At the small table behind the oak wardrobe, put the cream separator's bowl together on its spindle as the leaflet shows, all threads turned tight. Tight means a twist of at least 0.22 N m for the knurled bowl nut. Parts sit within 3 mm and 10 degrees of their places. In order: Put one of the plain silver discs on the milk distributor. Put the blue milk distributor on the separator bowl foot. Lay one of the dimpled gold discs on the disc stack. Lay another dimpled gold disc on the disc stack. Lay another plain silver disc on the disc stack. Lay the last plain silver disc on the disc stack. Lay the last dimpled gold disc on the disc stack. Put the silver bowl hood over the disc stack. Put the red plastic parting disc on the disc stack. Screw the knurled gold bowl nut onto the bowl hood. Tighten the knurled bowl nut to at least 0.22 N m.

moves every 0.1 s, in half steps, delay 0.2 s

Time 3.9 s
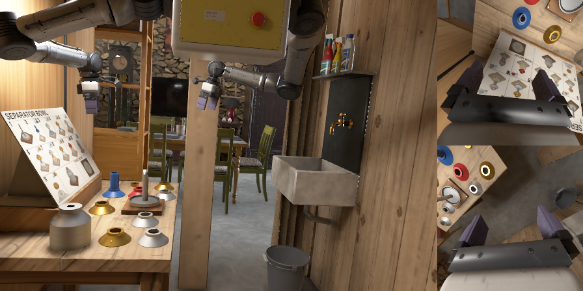C509 R487515601480597509541500591094e574483572 L381523549505599510530508405094e359472465

hold
R500500500499496513500 L514504500500506500500
R499502502497488531500 L536512499502514501500
R502508504491478556500 L558520498504536505500
R504510505486468579500 L571522500506566509500
R510508506489470592500 L571520500509586513500
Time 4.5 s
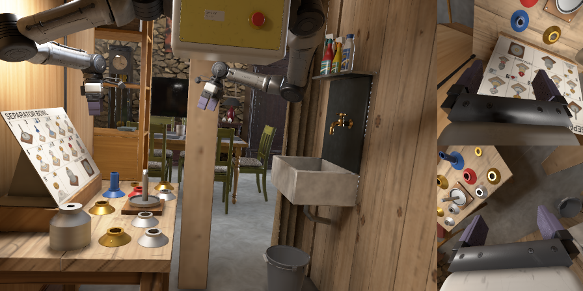C509 R487516601450587500527515595094e581487568 L390526549505599511509510401094e359473467

R514506511494482596500 L562518499509596515500
R517506515498496598500e508590404 L553516498508598514500
R522508521502512598500e476600391 L549514500508600514500
R528512527504536592500 L550514499508600517500
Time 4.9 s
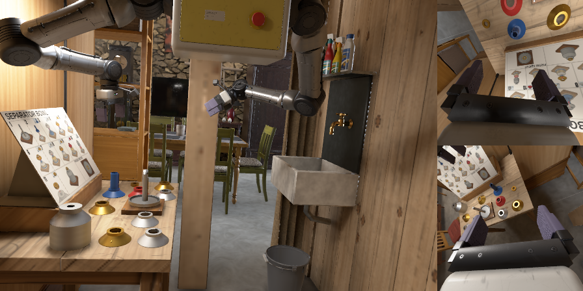C509 R490517603410542489502528596094e589503551 L402530549503599514449514415094e359475472

R535516531503558582500 L552514500507598519500
R541522535498576563500 L552514500507598519500
R544528539491588541500 L550514499506598520500
R547534539482588514500 L552514500506598520500
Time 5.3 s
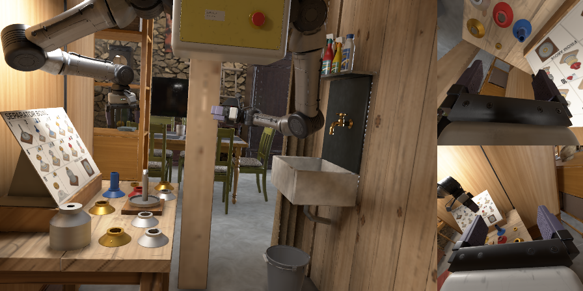C509 R497520610405484528522530593094e578522524 L413533549502598518404506474094e361478477

R547538534472582492500 L554514501505600522500
R538528526475562484500 L548514502504588519500
R521512516482538487500 L541512502504572517500
R512508510486524489500 L533508500504562517500
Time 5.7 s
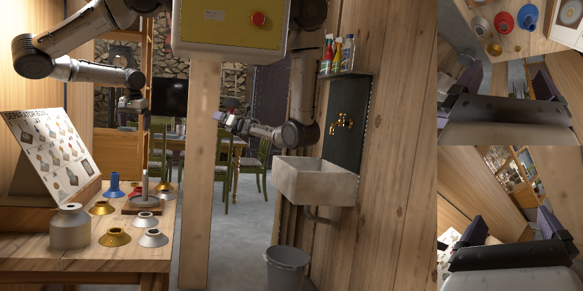C509 R507527617439495579570542558094e575526510 L425537548500598522414489550094e364483484

R520514510483520485500 L535508501504562517500
R523522512476520478500e584428603 L535510501503568518500
R525526513470520472500e558432593 L538512500502572520500
R526530514464518463500 L539512501502576520500
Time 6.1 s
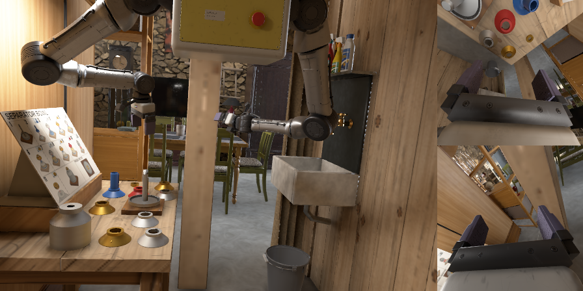C509 R511530620452514587583539540094e596514529 L433539548498597525450478584094e367487489

R529534511456512458500 L543512499502582523500
R531534510449504454500 L543512499503586525500
R531534510445492452500 L547514501502588527500
R532536509443482452500 L547514501501592529500
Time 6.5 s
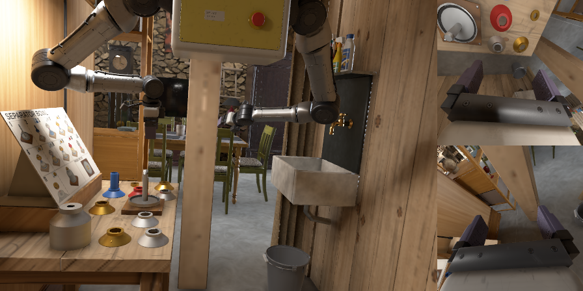C509 R517537622467549581594523524094e603499547 L441541548498596527505473596094e370491496

R532534509442472454500 L548514499500594531500
R527530505445466460500 L550516499501594532500
R521522504456470472500 L557520500501594532500
R514514500468476483500 L562526499500588531500
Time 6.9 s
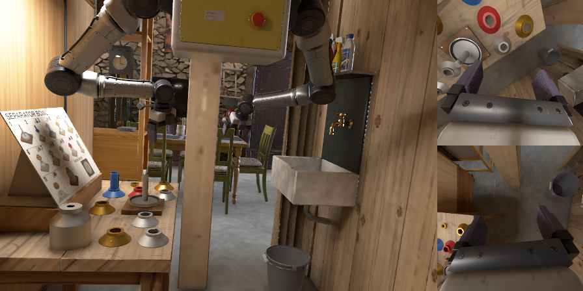C509 R524545624480588543592501540094e602481563 L453545548496595531577483562094e376494507

R508508498481484488500 L572534498499576528500
R506504499490492494500 L571538500499556521500
R503502499497496498500 L550540499501530510500
L525534497501508503500
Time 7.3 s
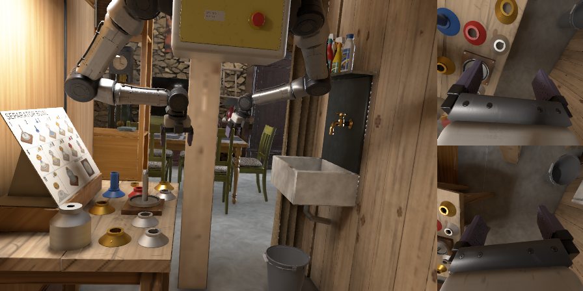C509 R527546624483594530587500549094e599477567 L468552548495594534599500516094e388499520

L508526495
L502514501
hold
hold
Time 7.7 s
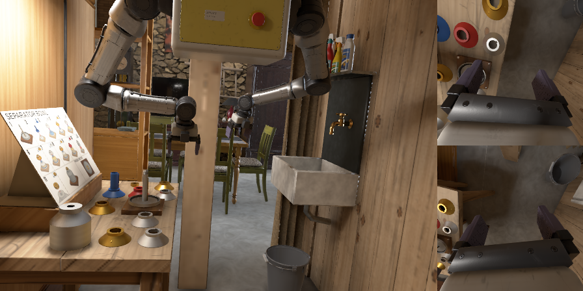C509 R526546624483594530587500549094e599477567 L470557548495594534599500515094e392502520

hold
B500500502
B498500508
B495500518
B492500529
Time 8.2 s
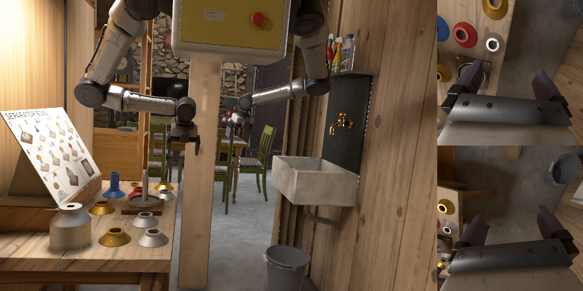C509 R526546624483594530587500550094e598477568 L469557548495594534599500516094e392502519

B489500539
B487501548
B485502556
B483502564
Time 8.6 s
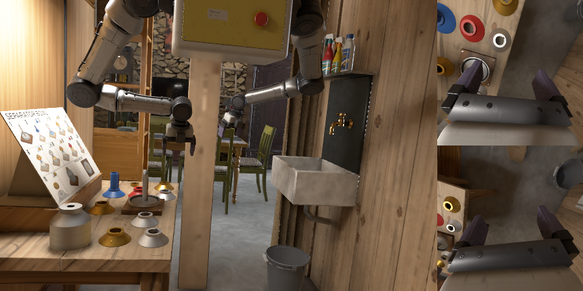C509 R509546621479594528580500560094e588477573 L462557539491594533596500527094e388502502

B480503570
B479505574
B479507577
R498500499 B479508579
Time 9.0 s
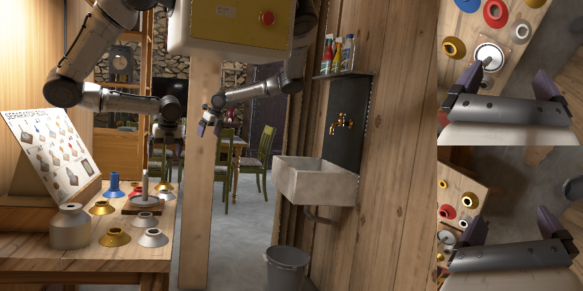C509 R479546610474594523566500575094e566477580 L450557520484594530589500546094e385502469

B479508580
L503502499 B480509578
B481511575
B483512571
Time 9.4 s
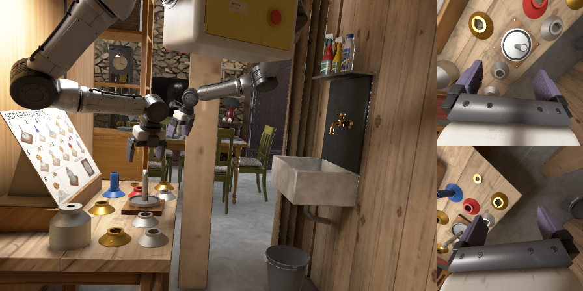C509 R445546590469594516547500589094e537477582 L439557495478594526575500566094e388502430

B486511565
B488510558
B490509551
B492508542
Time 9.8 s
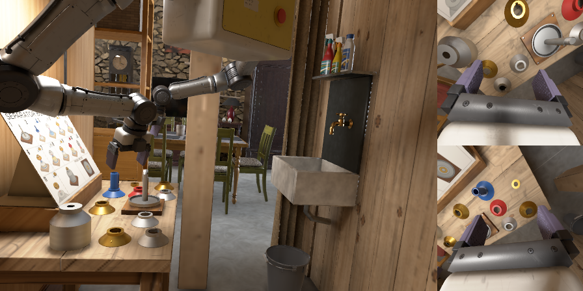C509 R420546567467594510528500596094e511477577 L432557473473594521560500580094e396502399

L500500500 B494506532
B496504521
B498502511
hold
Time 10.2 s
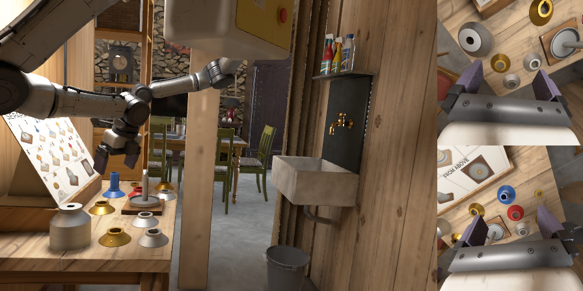C509 R408546553466594506518500598094e498477573 L430557461471594518552500586094e402502384

hold
hold
hold
hold
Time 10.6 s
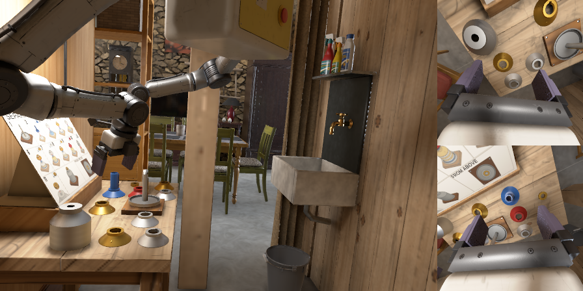C509 R408546553466594506517500598094e498477573 L430557461471594518551500586094e402502383

R500498500 L500498500
Re501504503 Le497506501
Re501510506 Le494514501
Re502514508 Le493522500
Re504516509 Le492526502
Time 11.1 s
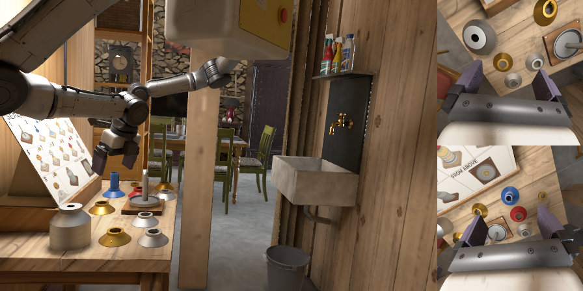C509 R408546553466594506517500598094e498478573 L430557461471594517551500586094e401504383

Re504520509 Le491528504
Re504520509 Le491528504
Re502518508 Le492528505
Re500516507 L500500500e492526505
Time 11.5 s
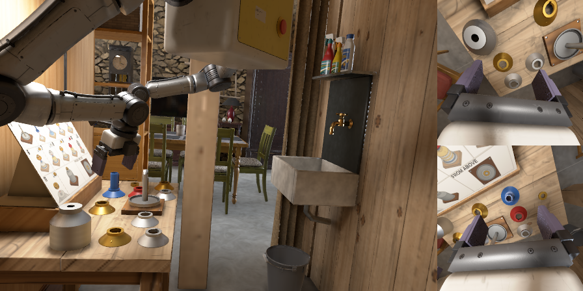C509 R408546553466594506517500598094e498482575 L430557461471594518551500586094e400509384

R500500500e501514506 Le495520504
R500502500e501512503 Le496514502
L500502500
hold
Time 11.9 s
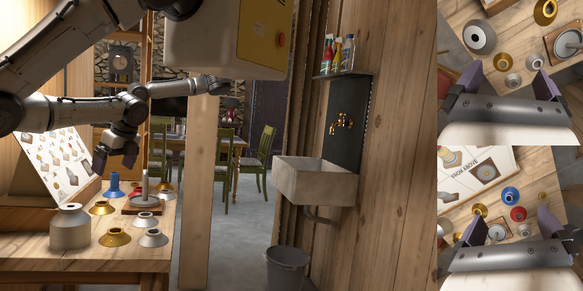C509 R408546553466594506517500598094e499485577 L430557461471594518551500586094e398514384

hold
hold
R496522500500498500500 L518516497502500504500
R489546498501496503460 L540534497505502508467
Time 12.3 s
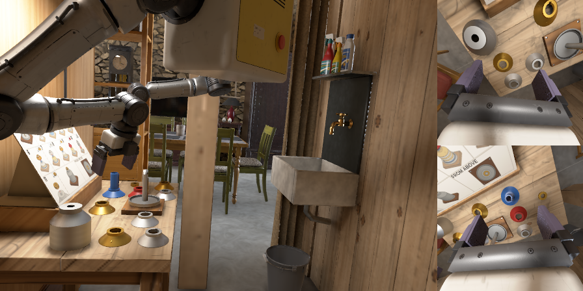C509 R408546553466594506517500598094e499485577 L430557461471594518551500586094e398514384

R481574493501492503460 L565544494512502519500
R473590490501488506460 L581546492517502529500
R478598491501488506500 L591544491521504534500
R485592493501490506466 L590546493521504534500
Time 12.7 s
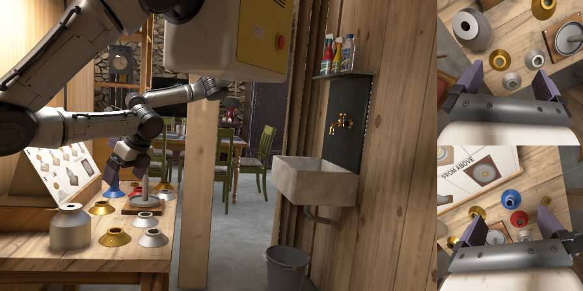C509 R403563551463593504511500599081e495492572 L445567459456586527552500585079e408523387

R492574497501494503500 L573562494520504529500
R497552501 L547576496517504525500
R497530501 L522570499509502515500
R500516500 L507554500
